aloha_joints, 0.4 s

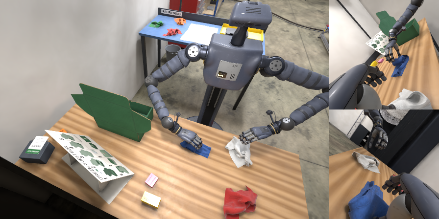R joints 35 48 -60 95 119 -40 -77, 465 -85 48, 7 47 -88, 13 87 47, 66, tips 15 6 124, 21 87 125, 4 88 125, -13 88 122, -27 89 109. L joints 43 84 -78 126 138 -14 -81, 381 196 118, 20 -38 -91, -41 80 -42, 56, tips 15 -12 124, 21 -83 125, 4 -83 125, -13 -83 122, -28 -84 109. Torso joints 724. Base. Camera 1003 -134 962, -62 -18 -76, -30 95 2
[0.750, 1.466, -1.360, 2.196, 2.406, -0.249, -1.409, 0.58, 0.015, -0.012, 0.124, 0.021, -0.083, 0.125, 0.004, -0.083, 0.125, -0.013, -0.083, 0.122, -0.028, -0.084, 0.109, 0.619, 0.832, -1.051, 1.663, 2.075, -0.704, -1.341, 0.69, 0.015, 0.006, 0.124, 0.021, 0.087, 0.125, 0.004, 0.088, 0.125, -0.013, 0.088, 0.122, -0.027, 0.089, 0.109, 0.724, 0.000, 0.000, 0.000]

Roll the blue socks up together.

[0.750, 1.465, -1.361, 2.195, 2.405, -0.249, -1.408, 0.59, 0.015, -0.012, 0.124, 0.021, -0.084, 0.125, 0.004, -0.083, 0.125, -0.013, -0.083, 0.122, -0.028, -0.085, 0.109, 0.590, 0.823, -1.024, 1.645, 2.113, -0.717, -1.395, 0.69, 0.015, 0.006, 0.124, 0.021, 0.087, 0.125, 0.004, 0.088, 0.125, -0.013, 0.088, 0.122, -0.027, 0.089, 0.109, 0.724, 0.000, 0.000, 0.000]
